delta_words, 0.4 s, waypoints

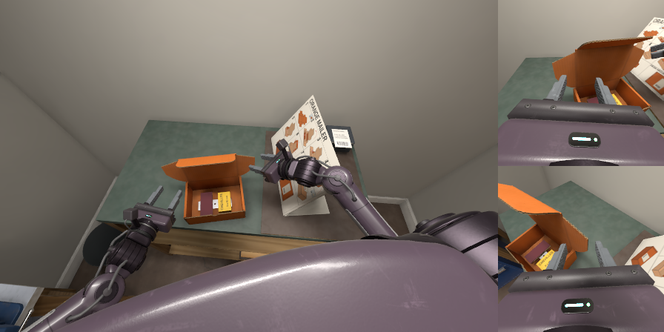R 34 574 401, -63 54 55, 65 0 76, 55. L -256 567 277, 19 25 95, 98 5 -21, 55. Base. Head -16 56. Camera 781, 0 83 56, 100 0 0

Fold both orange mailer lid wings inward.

R right 0 tipaway 0 L left 39 down 4 away 44 tipnear 11 cw 13 tipleft 3 B500500500
